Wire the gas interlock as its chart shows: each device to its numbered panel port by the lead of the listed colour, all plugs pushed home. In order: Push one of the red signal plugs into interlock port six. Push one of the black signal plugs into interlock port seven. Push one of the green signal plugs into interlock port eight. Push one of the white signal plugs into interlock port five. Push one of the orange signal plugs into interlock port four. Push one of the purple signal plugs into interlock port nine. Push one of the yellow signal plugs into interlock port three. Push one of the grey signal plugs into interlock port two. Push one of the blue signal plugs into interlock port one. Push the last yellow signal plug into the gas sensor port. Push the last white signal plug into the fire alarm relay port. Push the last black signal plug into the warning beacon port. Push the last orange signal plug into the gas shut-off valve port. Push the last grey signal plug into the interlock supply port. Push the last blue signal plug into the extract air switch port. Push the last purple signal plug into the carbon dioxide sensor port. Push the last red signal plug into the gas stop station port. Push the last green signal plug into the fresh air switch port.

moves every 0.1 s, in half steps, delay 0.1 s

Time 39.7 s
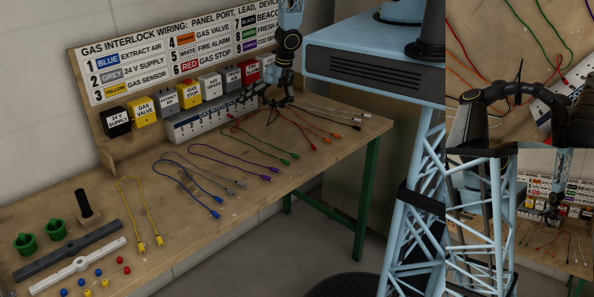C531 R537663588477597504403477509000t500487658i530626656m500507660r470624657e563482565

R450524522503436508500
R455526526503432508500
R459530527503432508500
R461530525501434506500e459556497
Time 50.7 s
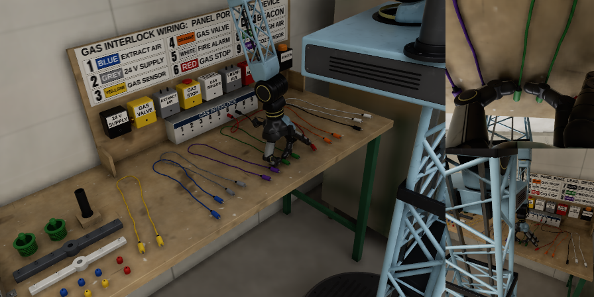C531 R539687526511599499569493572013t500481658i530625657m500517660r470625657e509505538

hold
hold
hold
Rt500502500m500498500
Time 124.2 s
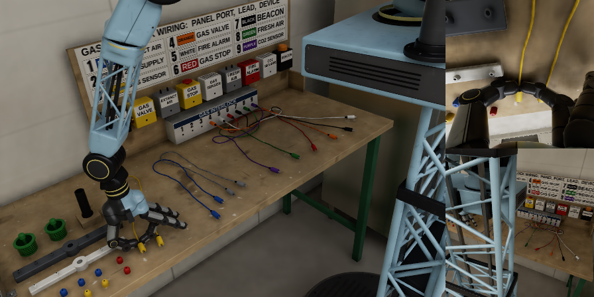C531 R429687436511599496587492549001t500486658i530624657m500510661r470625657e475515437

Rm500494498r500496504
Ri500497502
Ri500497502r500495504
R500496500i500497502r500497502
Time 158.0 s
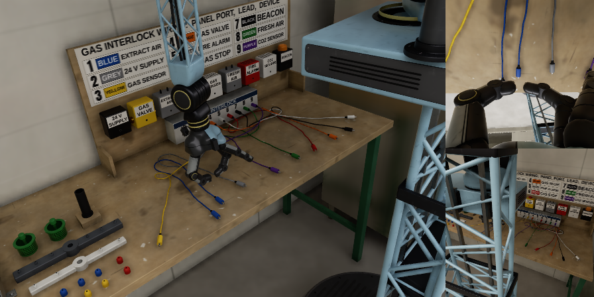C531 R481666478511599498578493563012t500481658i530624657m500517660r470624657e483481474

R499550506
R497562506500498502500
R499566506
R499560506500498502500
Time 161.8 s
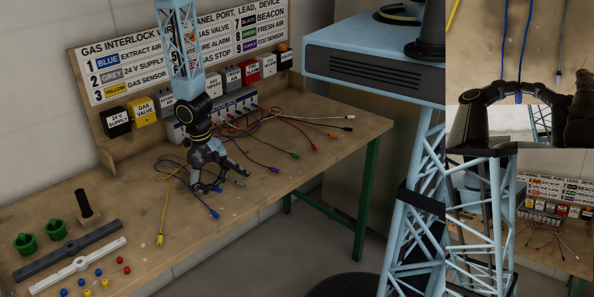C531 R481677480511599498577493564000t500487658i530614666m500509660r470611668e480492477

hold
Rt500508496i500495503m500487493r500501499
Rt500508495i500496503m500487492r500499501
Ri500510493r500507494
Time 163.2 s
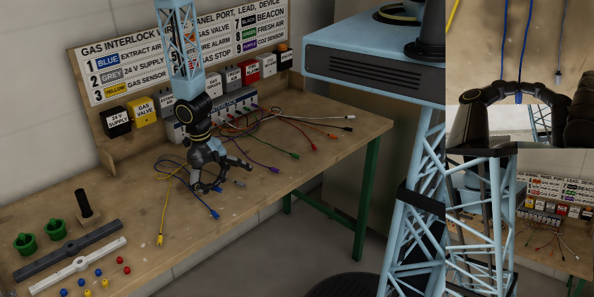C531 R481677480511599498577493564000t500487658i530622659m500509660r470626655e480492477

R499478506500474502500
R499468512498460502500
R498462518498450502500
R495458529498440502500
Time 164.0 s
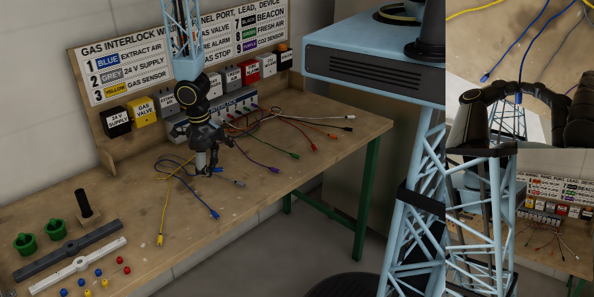C531 R479663490507600503517496599000t500488658i530622659m500509660r470626655e486478481

R493476555496430500500e528478561
R490478566496426500500e531484569
R490484570496428500500
R490492568496432500500
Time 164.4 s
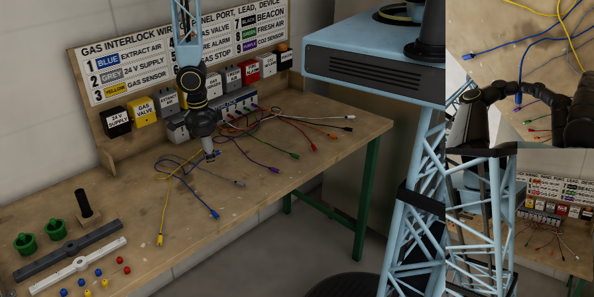C531 R477659500505600503471498596000t500487658i530622659m500509660r470626655e490475491

R488494570496432500500
R488500570496432500500
R487504572496432498500
R486508570496432498500
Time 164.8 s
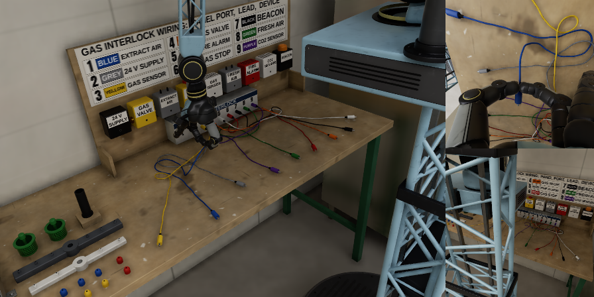C531 R475658516503600503423501564000t500488658i530622659m500509660r470626655e500477513

R484512570496432498500e554530598
R484516570498430498500e554538594
R484518568498430498500
R484522566498432498500
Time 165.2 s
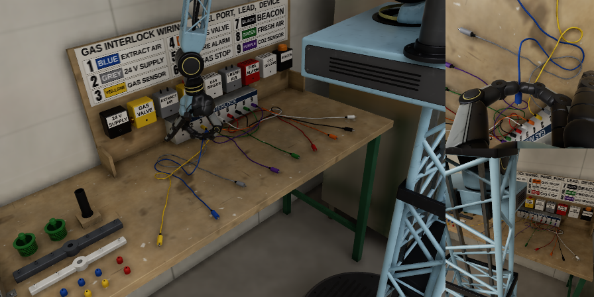C531 R472660529504600502403503524000t500488658i530622659m500509660r470626655e509482528

R483526562498432498500
R481530559498430498500
R480532555500430498500
R482532547500434498500
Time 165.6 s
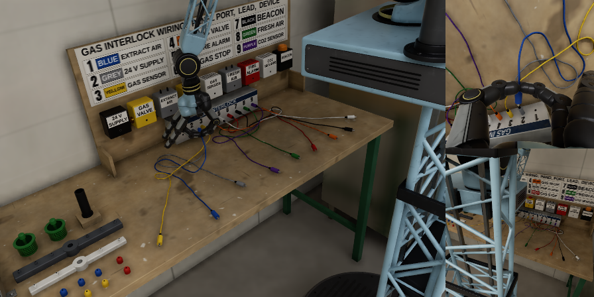C531 R468666542505600502404505473000t500488658i530622659m500509660r470626655e518493543

R483532538502442498500
R482536534502462498500e511554521
R482536532502482500500e506552515
R485530526500494500500e501540508
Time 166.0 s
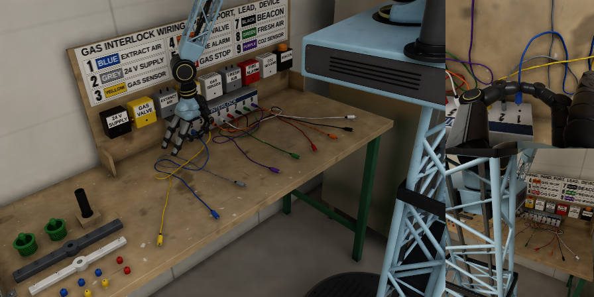C531 R464673551505600504423507437000t500488658i530622659m500509660r470626655e522505550

R488520518e498526502
R491512509
R493508507502500502500
R497506504
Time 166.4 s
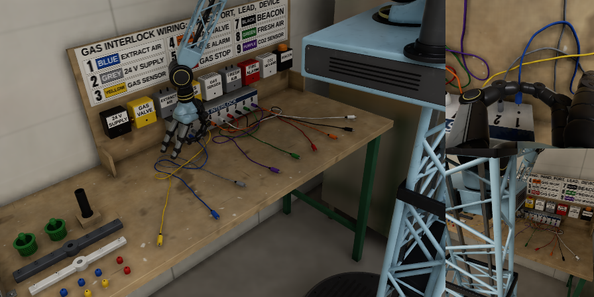C531 R461678556506600504425507435000t500488658i530622659m500509660r470626655e522513551

R498504504
R498502502
hold
hold
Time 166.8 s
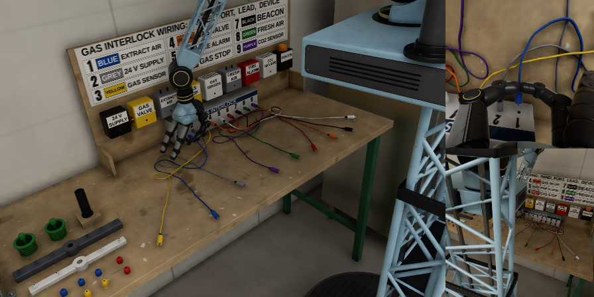C531 R461679557505600505425507435000t500488658i530622659m500509660r470626655e522513551

hold
R495502505
R489504511
R482506516
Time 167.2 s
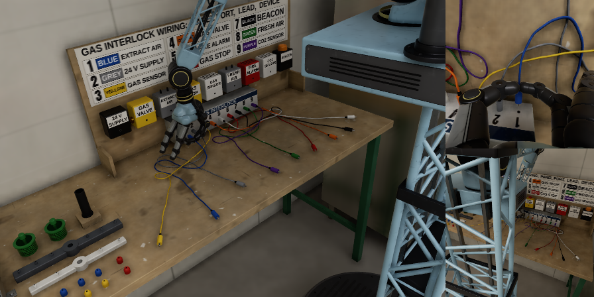C531 R460679557505600505425507435000t500488658i530622659m500509660r470626655e522514551

R480506519
R482506518
R486506516
R491506511
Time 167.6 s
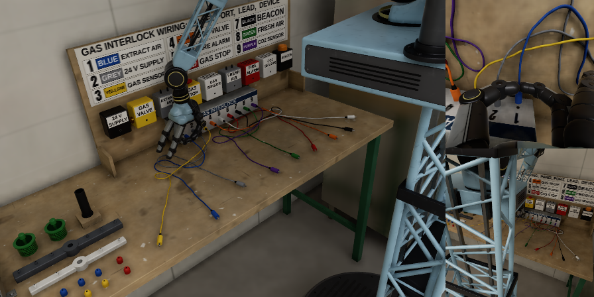C531 R456681561505600505425507435000t500488658i530622659m500509660r470626655e522518551

R495504509
R497504504500498500500
R495504505
R497502504
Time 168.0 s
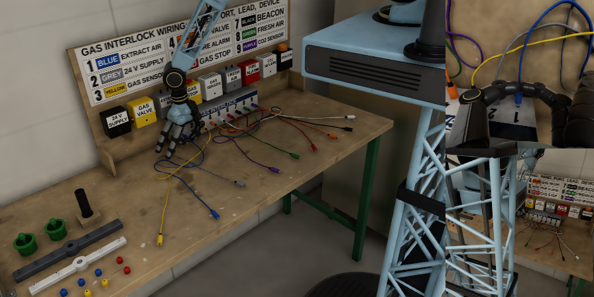C531 R455682562505600505425507434000t500488658i530622659m500509660r470626655e522520551

hold
R498500504
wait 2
R498496502
R498490502
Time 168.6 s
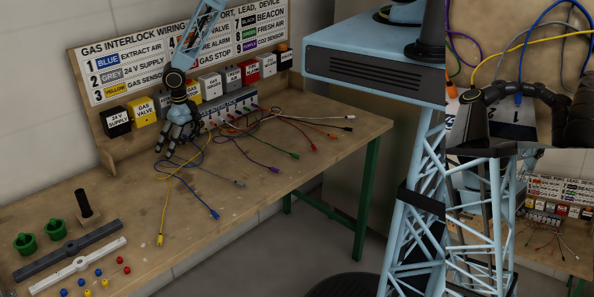C531 R454682563505600505425507434000t500488658i530622659m500509660r470626655e521521551

R496488500
R494488501
R492490503
R493492507r500499501
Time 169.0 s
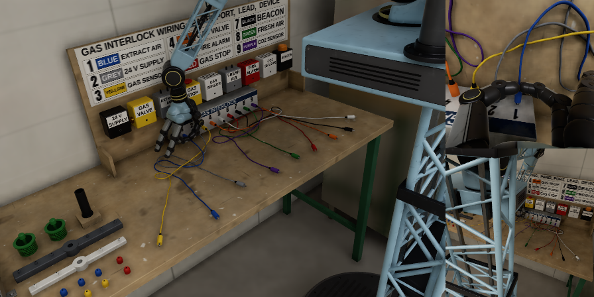C531 R454680562505600505425507434000t500487658i530622659m500509660r470626655e522520551

R491494511
R490494513
R488494516
R488494516
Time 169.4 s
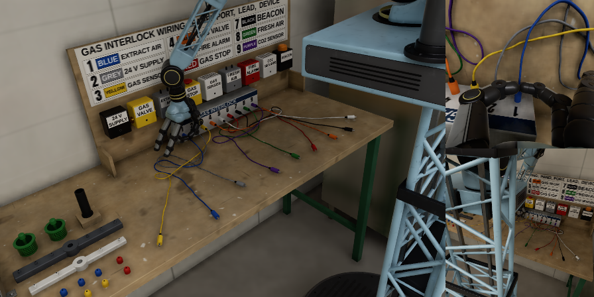C531 R453680563506600504425507434000t500487658i530622659m500509660r470625656e522520551

hold
hold
hold
R498496504
R502498500
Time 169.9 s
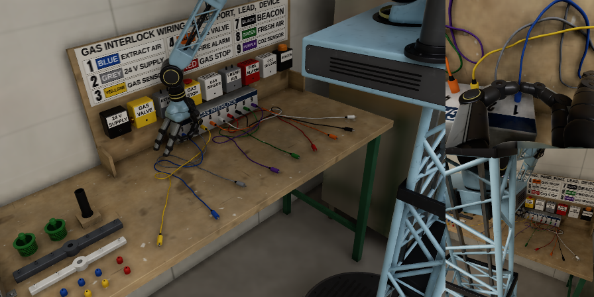C531 R453679564505600505425507434000t500487658i530622659m500509660r470625656e522520551

R504498498
R502498498
hold
hold
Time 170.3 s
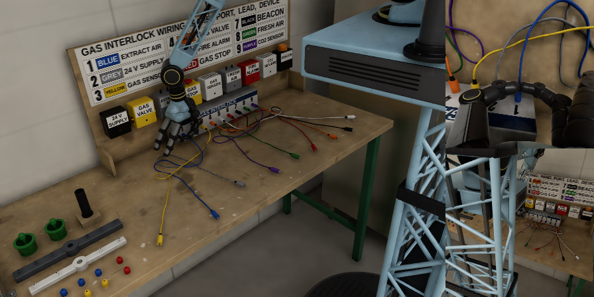C531 R453679564505600505425507434000t500487658i530622659m500509660r470625656e522520551

Rt500498500m500504500r500500501
Rt500494500m500509500e502504504
Rt500491500m500511499
R500500498t500493500m500508500
R500500498t500497500m500502500
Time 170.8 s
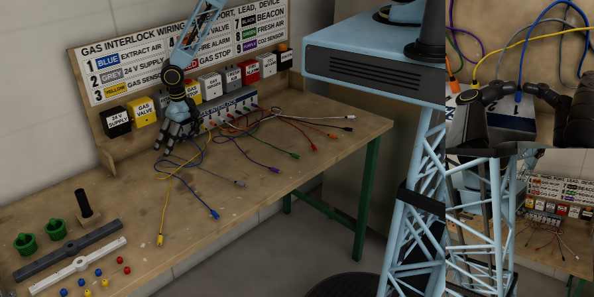C531 R453679563505600505425507434012t500482658i530622659m500517660r470625657e522520552

hold
Rt500501500
hold
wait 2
R503490494
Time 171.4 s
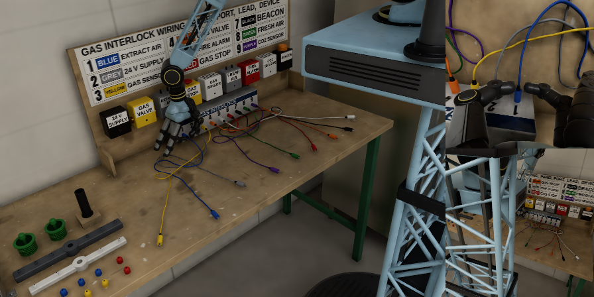C531 R453679563505600505425507434014t500480658i530622659m500517660r470625657e522520551

R510474483
R512456464500490502500
R513446444501474506500
R510444420501454508500
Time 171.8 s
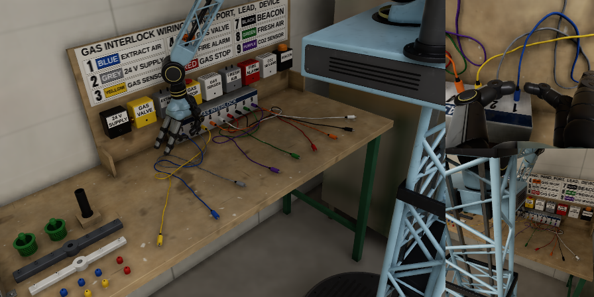C531 R455673558503600505429506430013t500481658i530622659m500517660r470625657e522508550

R504446399503436510500e486420471
R496452382503430510500
R491460374503430510500
R486470373505434507500e456446439
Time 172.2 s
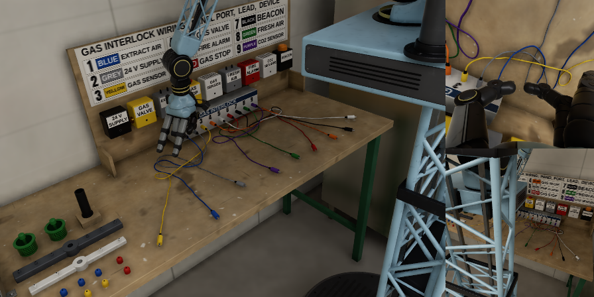C531 R455663539494600507461504408013t500481658i530622659m500517660r470625657e519495545

R484478373505438505500
R482482373502438504500
R480486371502440502500
R478492370502440500500
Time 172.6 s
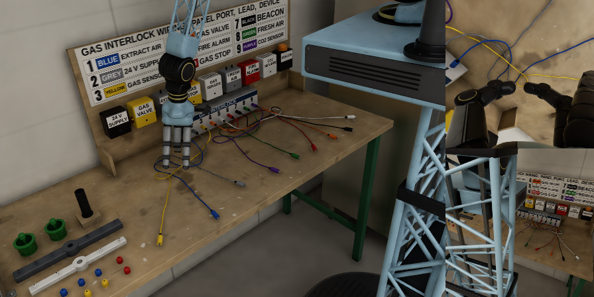C531 R452658512486599506507507401013t500481658i530622659m500517660r470625657e509486531

R474496370502440498500e454500439
R474500370502440496500e457508443
R476504372499438492500e457518447
R479508376499436490500e469538474
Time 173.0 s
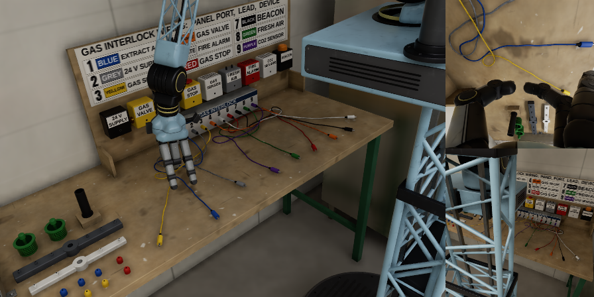C531 R447657485486599501550508414013t500481658i530622659m500517660r470625657e500485518

R480510384497438490500e474554489
R481514396497440488500e477560491
R484516405497438488500e477564491
R489520411495438489500
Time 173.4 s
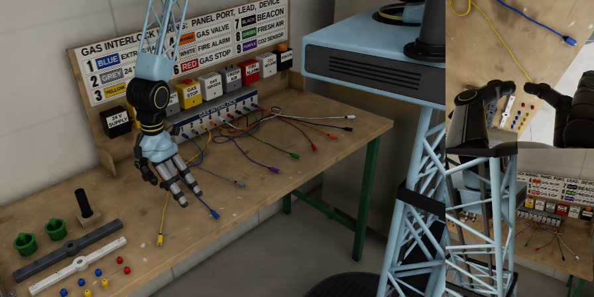C531 R443659460494600495583503445013t500481658i530622659m500517660r470625657e493495512

R493522424495438491500
R497524440495440493500
R501522458495448495500
R503518475498460496500
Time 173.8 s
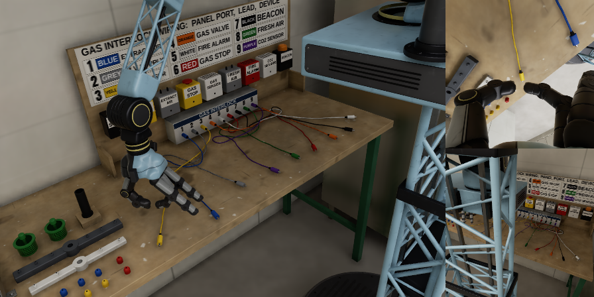C531 R442663443504600492599495487013t500481658i530622659m500517660r470625657e488508510

R505510489498476498500
Re500512504
R500500500
R500500500
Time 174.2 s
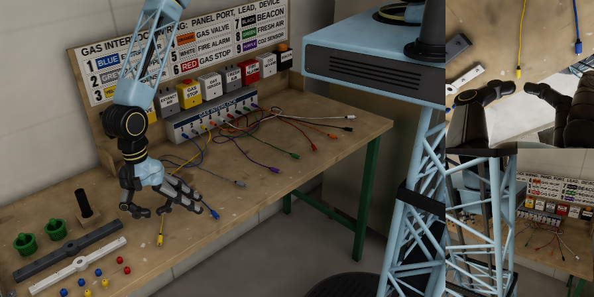C531 R442666440508599492599493507013t500481658i530622659m500517660r470625657e487513509

hold
R502510500
R502524504
R502544504500498500500
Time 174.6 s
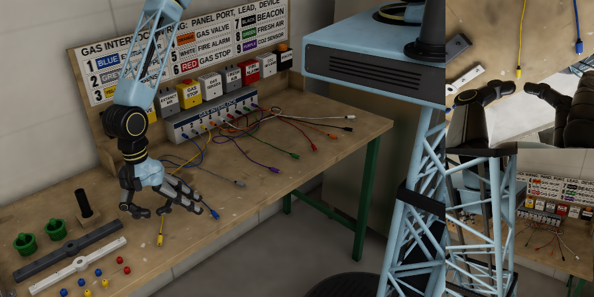C531 R442667440508599491599493507013t500481658i530622659m500517660r470625657e487514509

R502560504
R502566504502498502500e493550489
R502562504
R502550504
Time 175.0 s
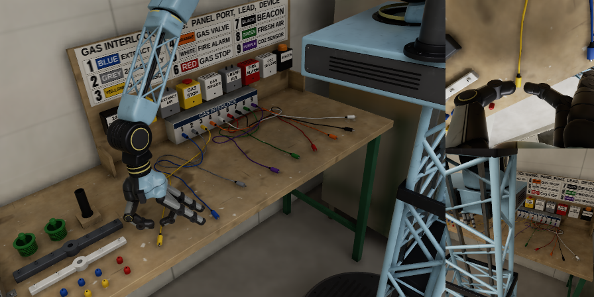C531 R443678440508599492599493508013t500481658i530622659m500517660r470625657e486523507

R500536502
R500522500
R502512500
hold
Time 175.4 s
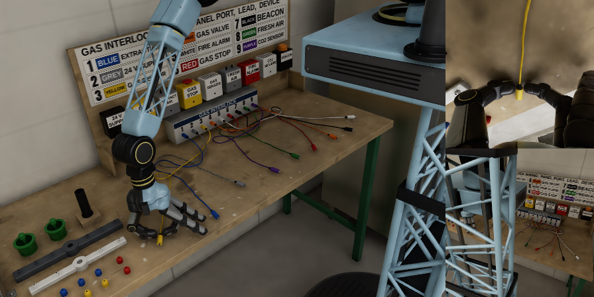C531 R443687441508599492599493508013t500481658i530622659m500517660r470625657e485530505

hold
Rt500502500i500503498m500498500
Rt500504500m500495500
Rt500504500
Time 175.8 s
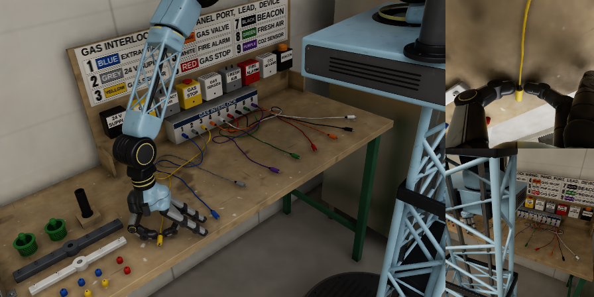C531 R443687441507599492599493508012t500481658i530623658m500517660r470625657e485530505

Rt500504500m500495500
Rt500504500m500495500
Rm500495500
Rt500500499m500498499
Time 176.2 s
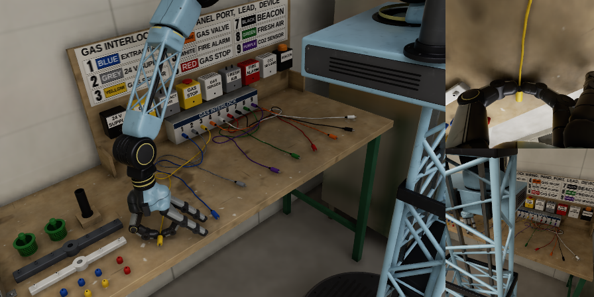C531 R443687441507599492599493508003t500485658i530624657m500512660r470625657e485530505

Rt500504497i500496504m500491494r500497502
Rt500510494i500493506m500482489r500494505
Rt500513492i500493506m500480487r500493506
Rt500512493i500492506m500482489r500492506
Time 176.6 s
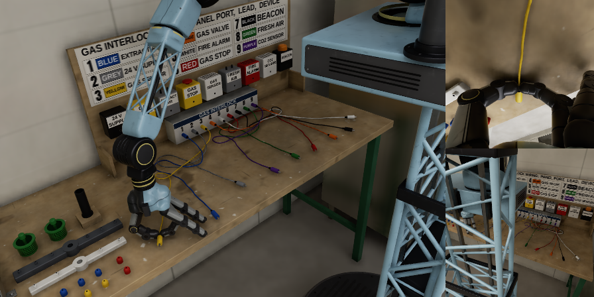C531 R443687441507599492599493508000t500486657i530620661m500509659r470621660e485530505

R500498500t500510495i500492506m500486492r500492506
Rt500507497i500492506m500490495r500492506
R500492500t500505498i500492505m500493497r500492505
R500486500t500503499i500493504m500496498r500492505
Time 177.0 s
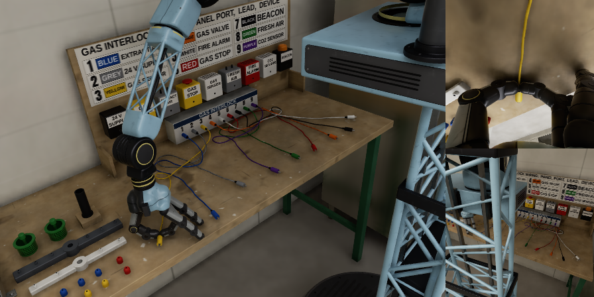C531 R443687441507599492599493508000t500487658i530612667m500509659r470612667e485530505

R500476500i500497502r500497502
R502470500
R500466500i500502499r500502499
R500468500
